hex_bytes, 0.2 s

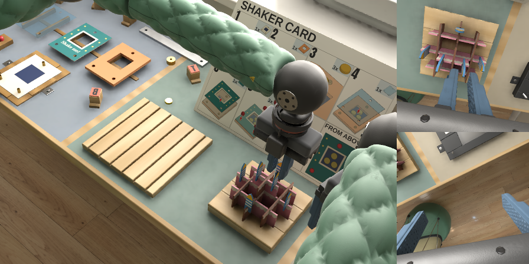R 238 621 364, 0 100 0, 61 0 -79, 110. L 189 755 615, -1 100 -1, 77 0 -64, 16. Camera 903, 4 73 68, 100 -5 0

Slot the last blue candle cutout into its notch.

8008008008008008000007967C866C800800800DBD
